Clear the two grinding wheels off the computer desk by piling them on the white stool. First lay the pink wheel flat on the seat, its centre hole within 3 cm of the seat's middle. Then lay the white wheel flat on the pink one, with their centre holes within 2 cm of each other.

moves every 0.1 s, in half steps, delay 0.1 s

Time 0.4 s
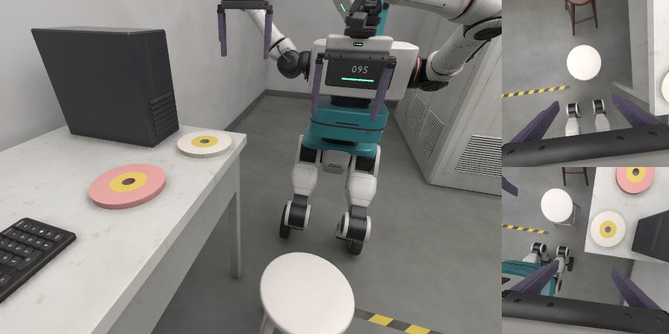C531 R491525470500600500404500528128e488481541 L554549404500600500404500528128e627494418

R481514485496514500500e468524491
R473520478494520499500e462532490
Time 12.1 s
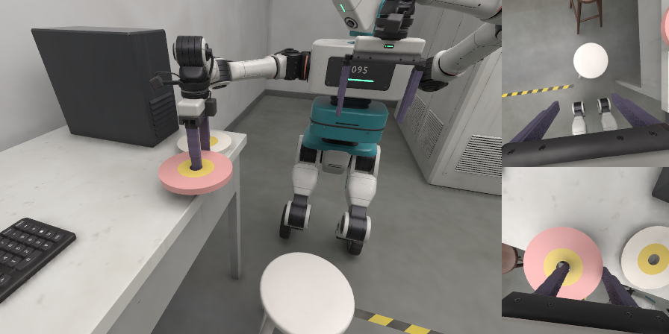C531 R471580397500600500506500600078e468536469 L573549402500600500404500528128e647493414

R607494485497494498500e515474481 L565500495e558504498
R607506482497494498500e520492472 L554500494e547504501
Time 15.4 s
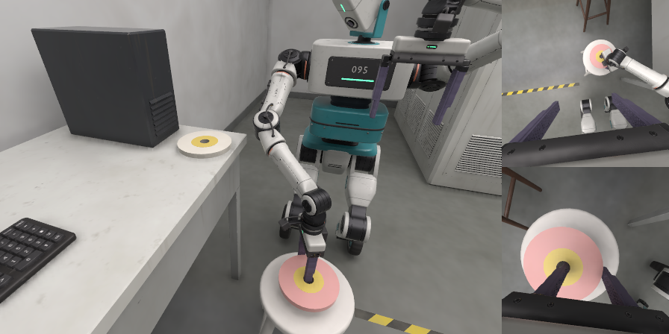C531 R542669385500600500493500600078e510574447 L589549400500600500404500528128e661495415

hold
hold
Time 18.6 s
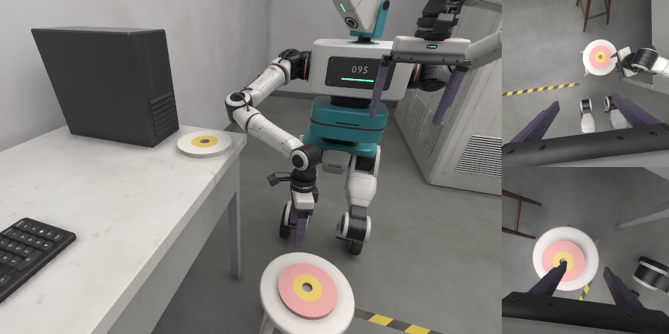C531 R532639396500600499502501600090e486560454 L589549400500600500404500528128e662495414

R465410538503510499500
R467410539503510499500
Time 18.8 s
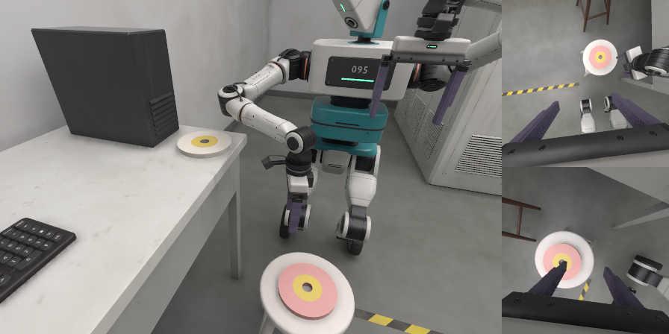C531 R528628400500600499505501600090e480555458 L589549400500600500404500528128e662495414

R467410539502508501500
R465410538503508502500
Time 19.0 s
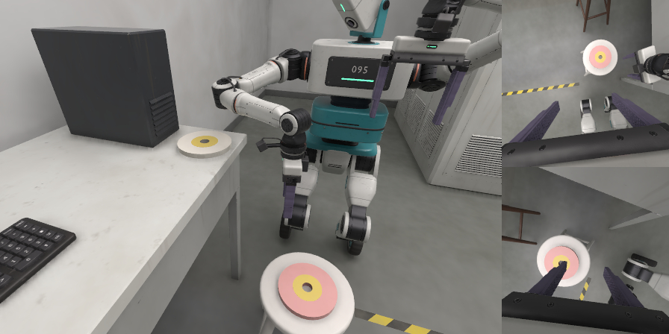C531 R524616405500600499510501600090e473549463 L589549400500600500404500528128e662495414

R465408538503510499500
R465410538503510499500
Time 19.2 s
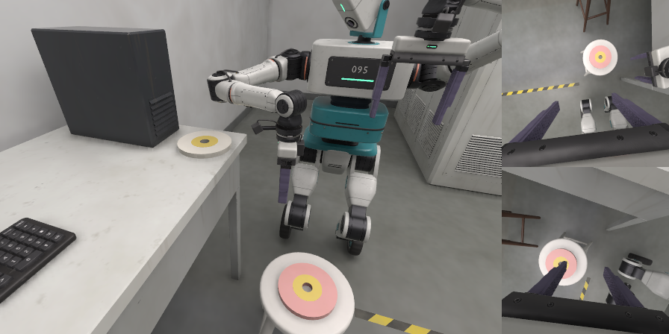C531 R521608408500600499512501599090e471547465 L589549400500600500404500528128e661495414

R459414541503510499500
R452420544503510499500 L500500500
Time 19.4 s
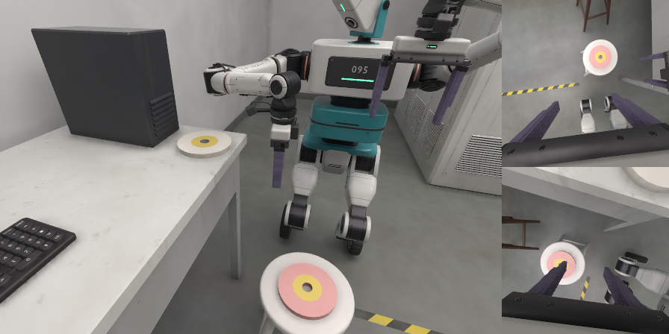C531 R516595414500600499517501599090e466540471 L589549400500600500404500528128e661495414

R445430549502508501500e469458556 Le498500499
R437440554502508501500e467462566
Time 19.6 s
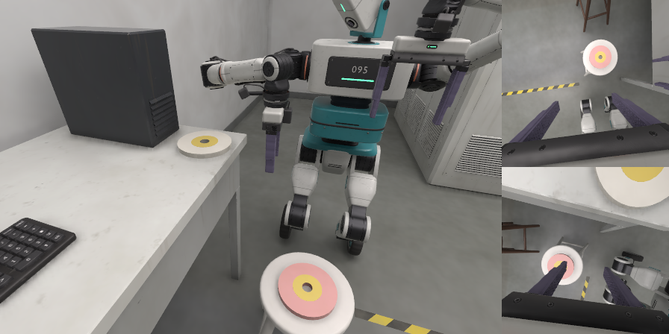C531 R512589417500600499520501598090e465539474 L589549400500600500404500528128e662495414

R431450558e470478573
R425464561e474488579
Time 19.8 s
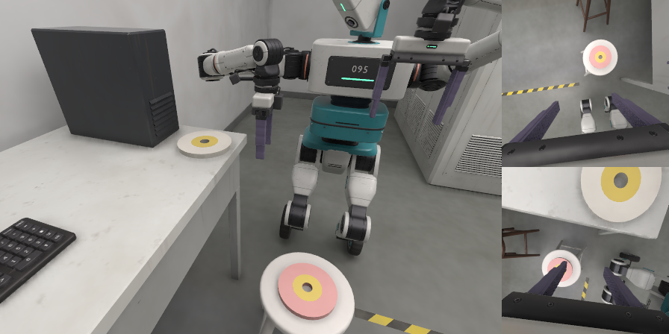C531 R503580425500600499523501597090e459533486 L589548400500600500404500528128e662494414

R422476562
R418484560
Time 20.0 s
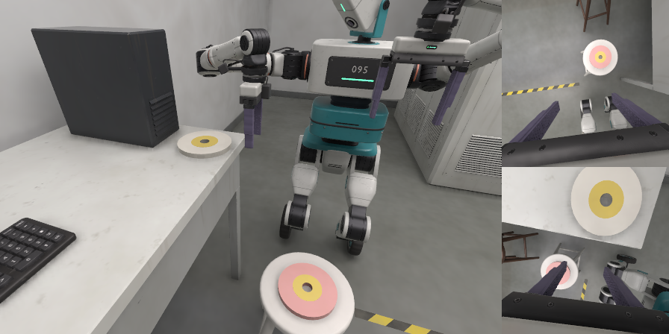C531 R494577432500600499523501597090e457533496 L589549400500600500404500528128e661495414

R417496561
R417502561
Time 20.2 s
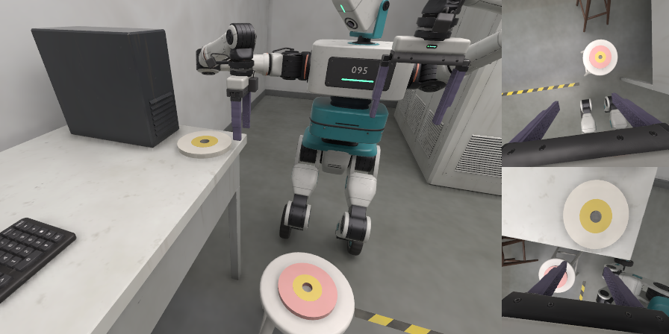C531 R488576437500600499523501597090e456533501 L589549400500600500404500528128e661495415

R422504557
R428504551
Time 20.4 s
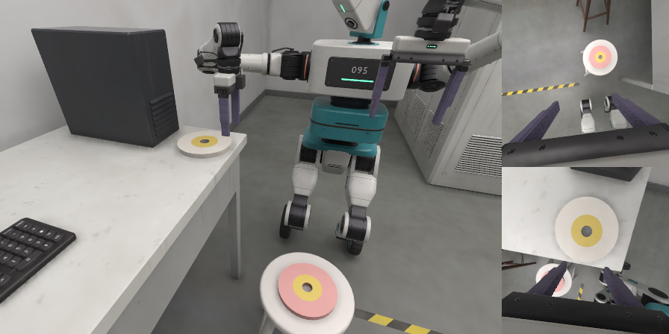C531 R476576446501600499523501597090e455535516 L589549400500600500404500528128e661495414

R438506545
R448512540
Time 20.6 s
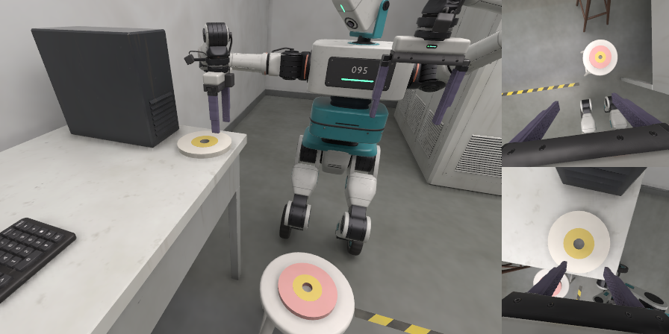C531 R469576452501600499523500597090e456535523 L589549400500600500404500528128e661495414

R461522529
R474528518
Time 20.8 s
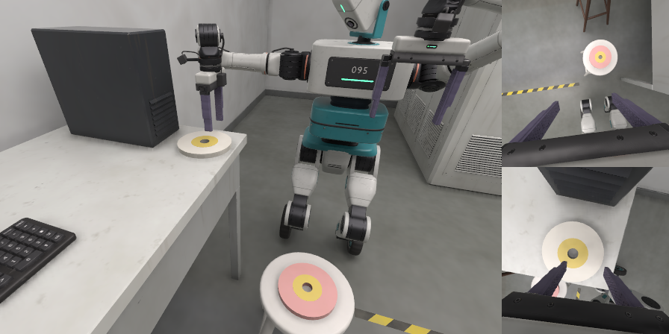C531 R464577455500600499523500597090e456536525 L589549400500600500404500528128e661495414

R489526508
R497518501
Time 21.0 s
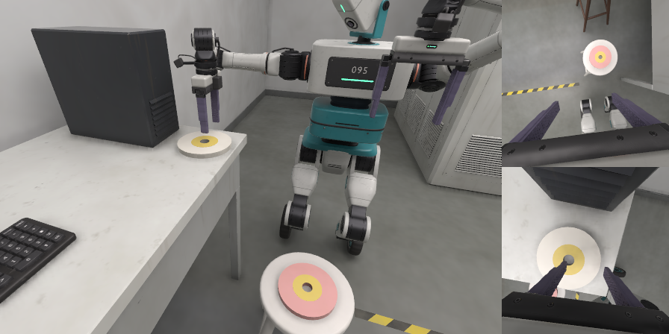C531 R461581457500600500523500597090e457536529 L589549400500600500404500528128e661495414

R500510500
R500504500
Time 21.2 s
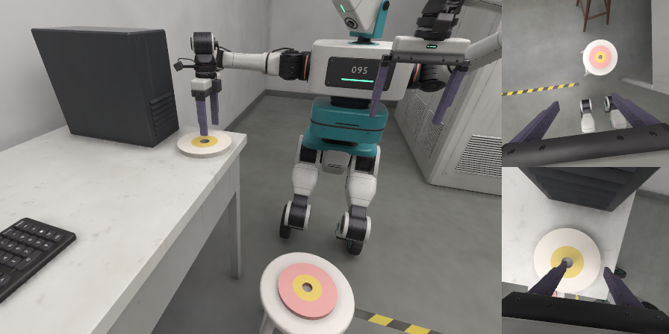C531 R461583457500600500523500597090e457536530 L589549400500600500404500528128e661495414

R500502500
hold
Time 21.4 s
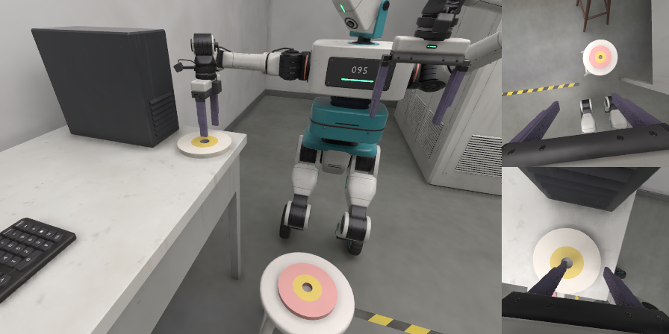C531 R461583457500600500523500597090e457536530 L589549400500600500404500528128e661495415

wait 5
R499500502
hold
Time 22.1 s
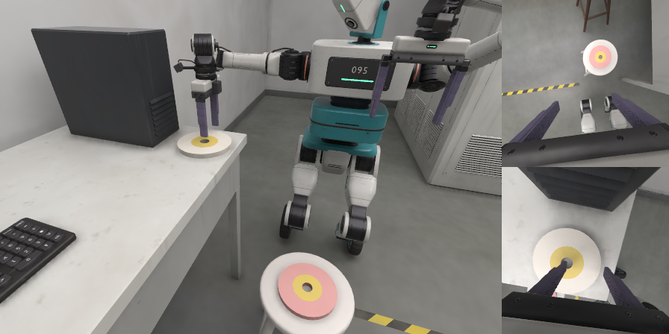C531 R461583457500600500523500597090e457536530 L589549400500600500404500528128e661495415

hold
hold
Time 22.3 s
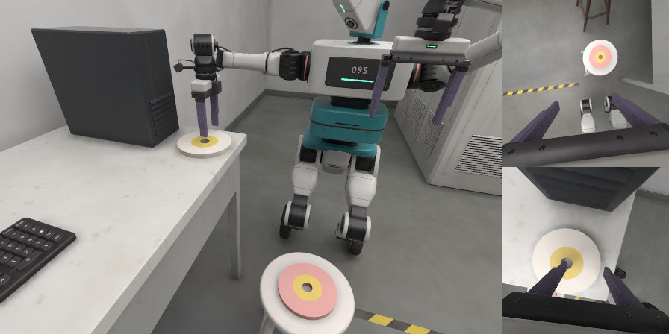C531 R461583458500600500523500597090e457536530 L589549400500600500404500528128e661495415

R501510503
R501522503
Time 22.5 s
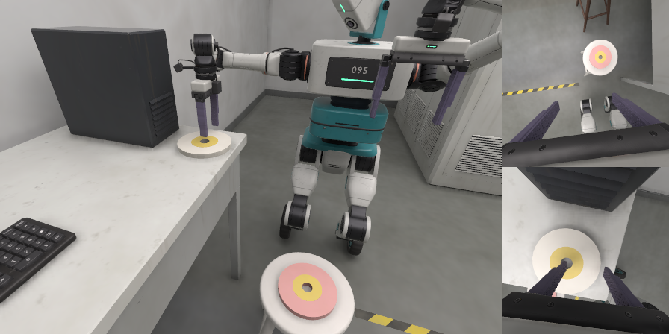C531 R461584458500600500523500597090e458536530 L589549400500600500404500528128e661495415

R499528502
R500528500
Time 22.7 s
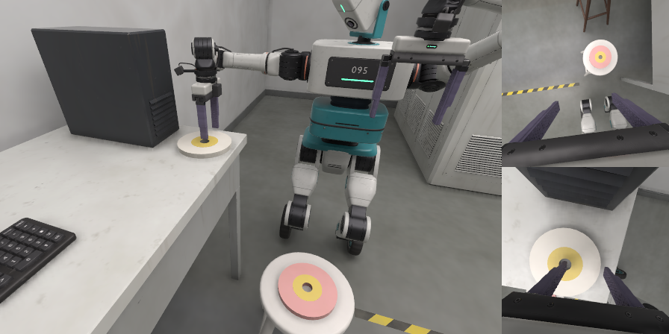C531 R461587458500600500523500597090e458536531 L589549400500600500404500528128e661495415

R500522500
R500516500
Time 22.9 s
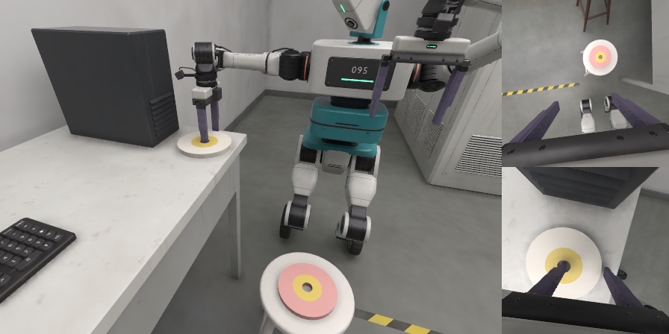C531 R461590458500600500523500597090e458536532 L589549400500600500404500528128e661495415

R500510500
hold
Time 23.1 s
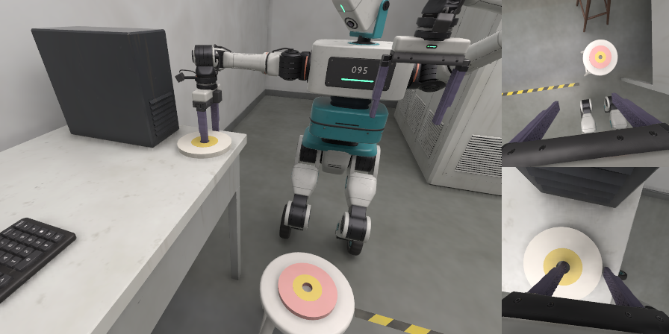C531 R461591458500600500523500597090e458536532 L589549400500600500404500528128e661495415

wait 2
R500500500500500500460
R500500500500500500460
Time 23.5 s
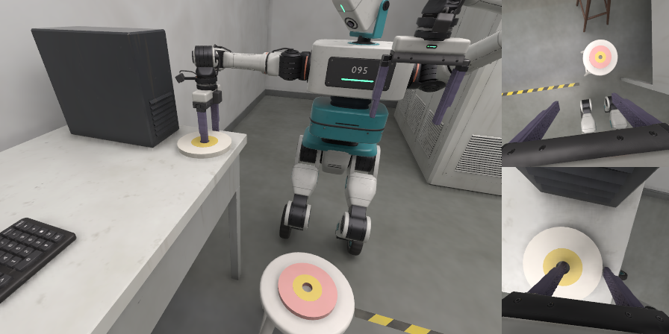C531 R461591458500600500523500597090e458536532 L589549400500600500404500528128e661495415

R500500500500500500460
R500500500500500500460
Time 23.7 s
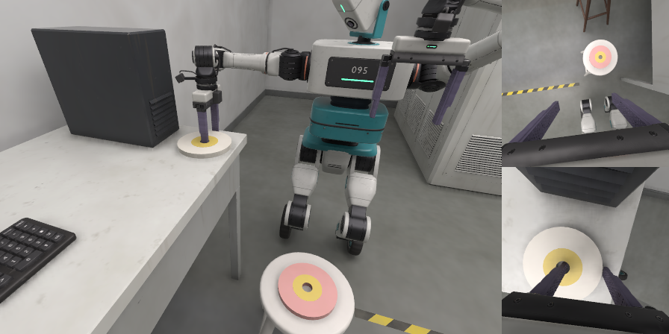C531 R461591458500600500523500597076e458536532 L589549400500600500404500528128e661495415

R501500503500500500490
R501500503500500500490
R501500503500500500490
hold
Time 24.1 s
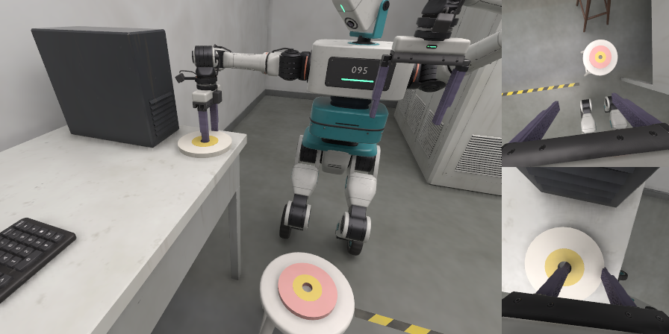C531 R461591458500600500523500597073e458536532 L589549400500600500404500528128e661495415

R499492502
R499478502
R502462497
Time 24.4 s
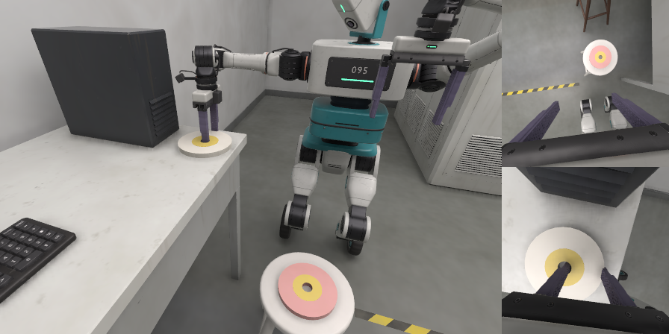C531 R461591458500600501523499597073e458537531 L589549400500600500404500528128e661495415

R509452489
R511450488
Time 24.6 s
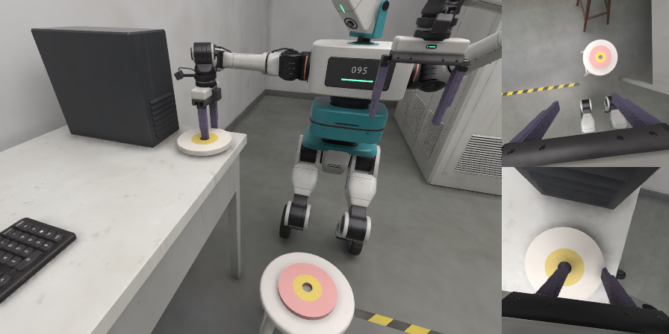C531 R461588458501600501523499597073e458536531 L589549400500600500404500528128e661495415

R511460488
R509474492497500501500
